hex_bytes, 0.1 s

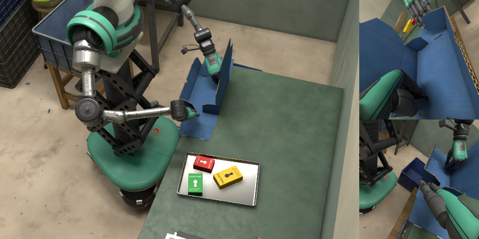R -38 1523 1227, -10 99 -11, 34 14 93, 29, tips 55 104 74, 27 143 97, 5 153 103, -18 144 98, -40 120 88. L 132 1534 1507, 30 95 3, -20 3 98, 0, tips 15 -38 124, 22 -50 126, 2 -48 124, -12 -47 120, -27 -47 109. Base. Camera 2409, -2 77 64, 100 3 0

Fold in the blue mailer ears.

7898867C983C78C73AAFF8008008008008008008008008008048127ED800800800800800800800800800FFF800800800800800800800800800800800800800800800800800800
